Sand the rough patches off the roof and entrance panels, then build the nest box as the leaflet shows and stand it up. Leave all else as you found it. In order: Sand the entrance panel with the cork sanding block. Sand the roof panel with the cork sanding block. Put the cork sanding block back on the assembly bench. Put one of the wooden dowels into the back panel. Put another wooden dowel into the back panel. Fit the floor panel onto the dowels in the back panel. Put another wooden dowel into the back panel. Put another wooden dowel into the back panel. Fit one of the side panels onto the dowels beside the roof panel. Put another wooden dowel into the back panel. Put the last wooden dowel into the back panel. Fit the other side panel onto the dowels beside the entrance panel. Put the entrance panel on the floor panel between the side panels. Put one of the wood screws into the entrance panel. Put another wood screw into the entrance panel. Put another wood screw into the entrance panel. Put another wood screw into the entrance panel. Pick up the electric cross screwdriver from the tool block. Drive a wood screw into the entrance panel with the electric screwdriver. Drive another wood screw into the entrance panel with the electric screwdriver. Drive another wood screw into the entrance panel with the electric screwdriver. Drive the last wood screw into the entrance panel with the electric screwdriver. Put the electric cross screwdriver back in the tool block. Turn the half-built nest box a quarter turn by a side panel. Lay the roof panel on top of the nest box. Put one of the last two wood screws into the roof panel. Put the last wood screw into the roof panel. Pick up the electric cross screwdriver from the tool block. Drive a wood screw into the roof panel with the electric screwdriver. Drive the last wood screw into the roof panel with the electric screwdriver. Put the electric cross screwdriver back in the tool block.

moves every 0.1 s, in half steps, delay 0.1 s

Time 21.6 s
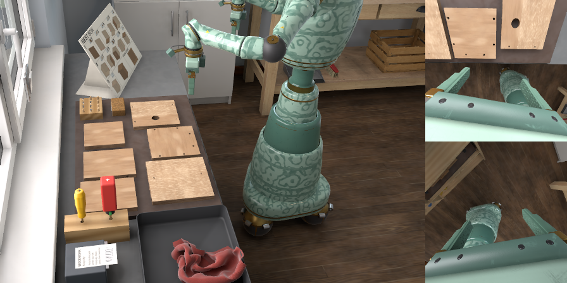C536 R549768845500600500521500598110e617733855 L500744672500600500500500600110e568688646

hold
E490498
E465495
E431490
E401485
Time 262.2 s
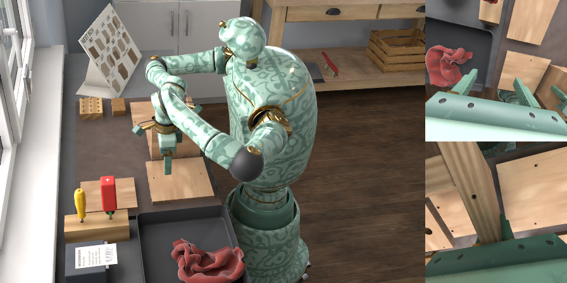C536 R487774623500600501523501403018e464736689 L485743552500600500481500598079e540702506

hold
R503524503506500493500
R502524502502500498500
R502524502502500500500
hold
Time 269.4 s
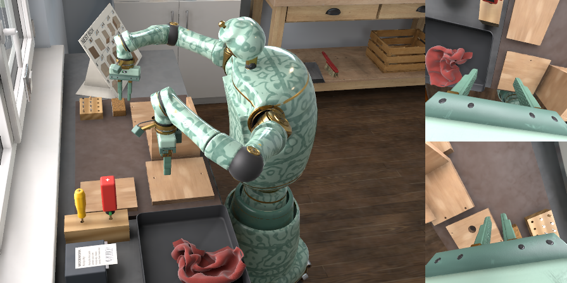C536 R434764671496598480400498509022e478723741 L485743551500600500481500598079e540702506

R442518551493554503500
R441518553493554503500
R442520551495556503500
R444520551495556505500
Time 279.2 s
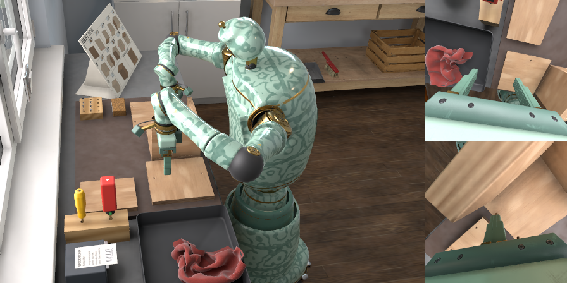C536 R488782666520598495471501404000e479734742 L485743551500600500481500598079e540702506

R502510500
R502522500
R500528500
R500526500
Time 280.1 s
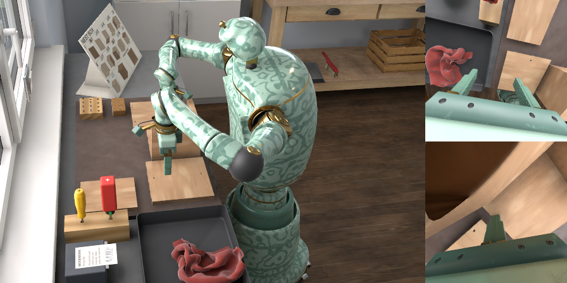C536 R488786666520598494471500404000e480737742 L485743551500600500481500598079e540702507

R502470498
R502468498
R502484500
hold
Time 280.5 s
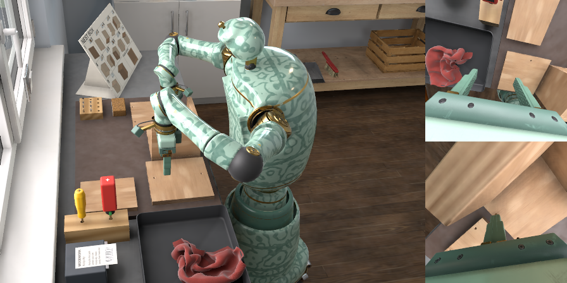C536 R488782666520598495471500404000e479734741 L485743551500600500481500598079e540702506

hold
hold
hold
R481474502498516500522
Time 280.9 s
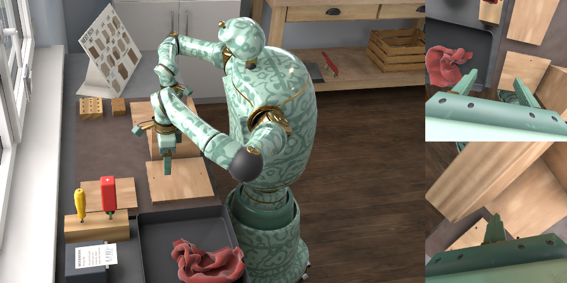C536 R488782666520598495471500404000e479734741 L485743551500600500481500598079e540702506

R460454504496534499500
R443464506496546499500
R435488508497552497500
R430500509497556497500
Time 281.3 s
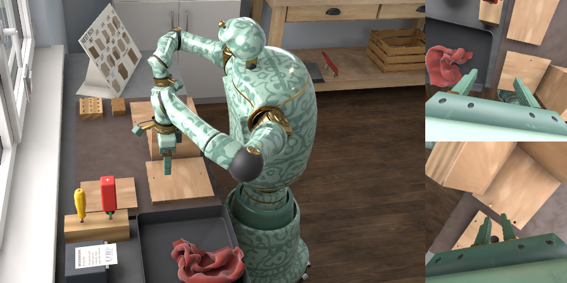C536 R479776667518598488448499414022e481730744 L485743551500600500481500598079e540702506

R430500509497558497500
R428500509496558499500
R429500507498558500500
R428500509498558500500
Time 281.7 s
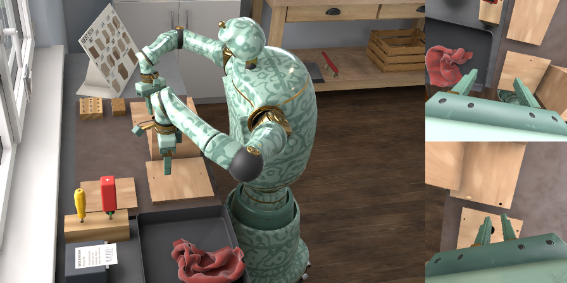C536 R462776669512597478415499448022e483730748 L485743551500600500481500598079e540702506

R428498509496556499500
R428498511496558499500
R428500511496558499500
R428500509496556501500
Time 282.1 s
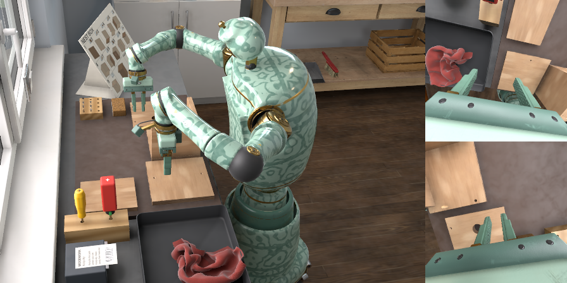C536 R449776671504596474402499482022e484730748 L485743551500600500481500598079e540702506

R428500511496556501500
R428500511496558501500
R428500511496558501500
R428500511498556502500
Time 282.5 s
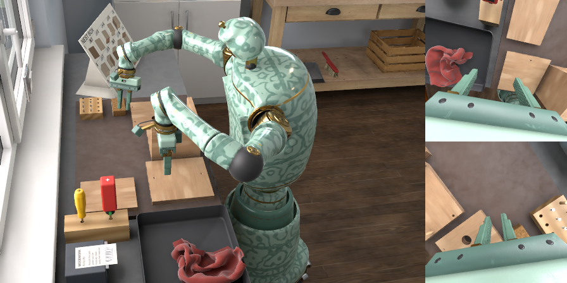C536 R431777674491596472404499529022e482730746 L485743551500600500481500598079e540702506

R428500513498556502500
R428498511498558502500
R428498511497558503500
R428500511497558503500
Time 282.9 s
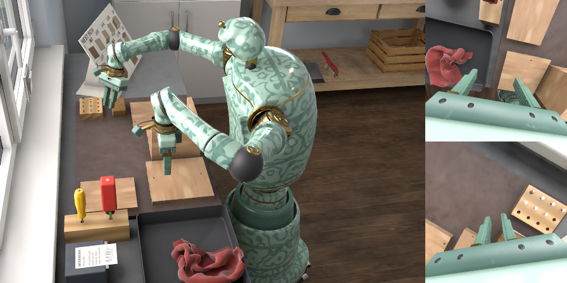C536 R418777677481595476421500561022e479729742 L485743551500600500481500598079e540702506

R430500513497556503500
R429498515497556503500
R432500514497556503500
R436514513497554503500
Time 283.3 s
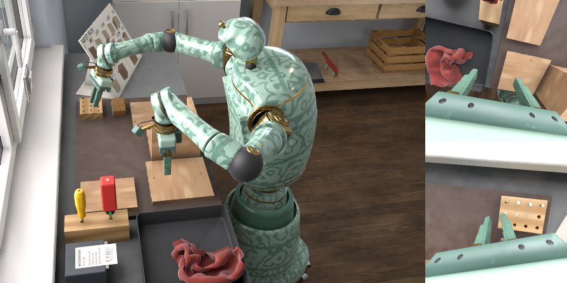C536 R401777680470594486457500590022e473728734 L485743551500600500481500598079e540702506

R445526510498546502500
R466520507498528502500
R487506501500510502500
hold
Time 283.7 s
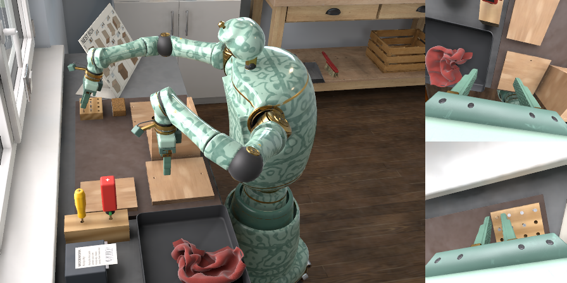C536 R393781682467594492478501598022e471729728 L485743551500600500481500598079e540702506

hold
R503514497
R502528498
R502530498
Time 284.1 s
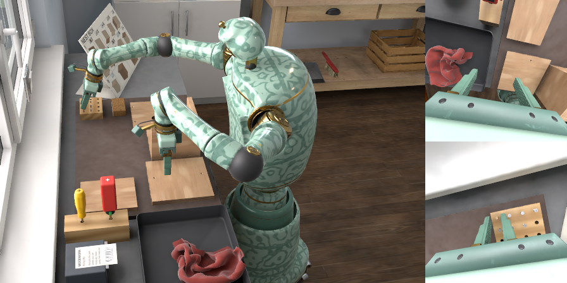C536 R393784682466594492478500598022e471731728 L485743551500600500481500598079e540702506

R502522500502500500500
R502510500
hold
R500500500
